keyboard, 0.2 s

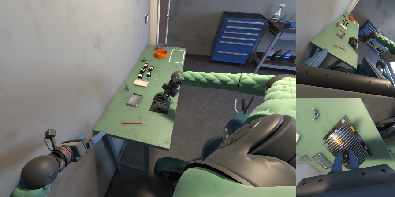R 124 719 761, -33 94 8, 71 31 -64, 21. L -238 518 319, 33 43 84, 90 -42 -13, 110. Camera 798, 0 69 72, 100 0 0

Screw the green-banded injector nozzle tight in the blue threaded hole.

R> r1 i8 q21 l2
